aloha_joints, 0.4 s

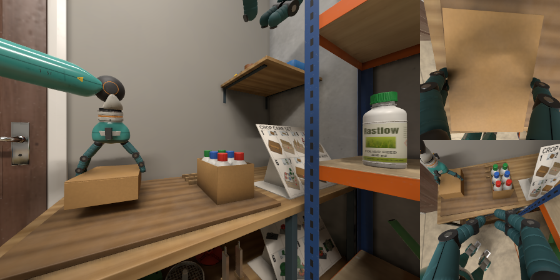R joints 125 44 -39 120 90 -100 154, 384 42 373, 47 42 -78, 66 -75 0, 15, tips 0 -16 145, 12 16 147, -12 16 147. L joints 78 104 -57 108 -86 80 -16, 459 463 105, 11 10 -99, 73 -69 1, 126, tips 0 79 143, 12 -76 145, -12 -77 145. Torso joints 415. Base. Head 23 0. Camera 183 35 198, 92 39 0, 39 -92 0
[1.365, 1.813, -1.000, 1.877, -1.499, 1.392, -0.281, 1.00, 0.000, 0.079, 0.143, 0.012, -0.076, 0.145, -0.012, -0.077, 0.145, 2.173, 0.772, -0.689, 2.086, 1.563, -1.741, 2.691, 0.12, 0.000, -0.016, 0.145, 0.012, 0.016, 0.147, -0.012, 0.016, 0.147, 0.415, 0.000, 0.000, 0.000, 0.397, 0.001]

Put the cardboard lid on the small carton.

[1.517, 1.667, -0.909, 1.789, -1.498, 1.632, -0.227, 0.98, 0.000, 0.066, 0.148, 0.012, -0.067, 0.148, -0.012, -0.066, 0.149, 2.172, 0.772, -0.689, 2.086, 1.563, -1.741, 2.691, 0.12, 0.000, -0.016, 0.145, 0.012, 0.015, 0.147, -0.012, 0.015, 0.147, 0.415, 0.000, 0.000, 0.000, 0.397, 0.000]
